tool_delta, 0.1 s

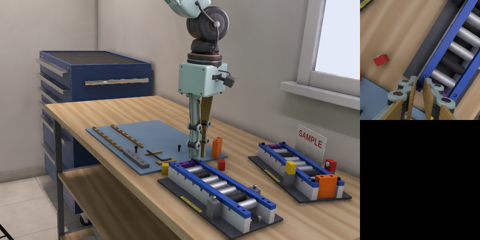R 69 348 930, 0 100 0, -54 0 -84, 15. Base. Camera 429, 2 27 96, 100 -6 0

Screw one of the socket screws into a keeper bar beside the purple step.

R500500500500500458500 B500500500
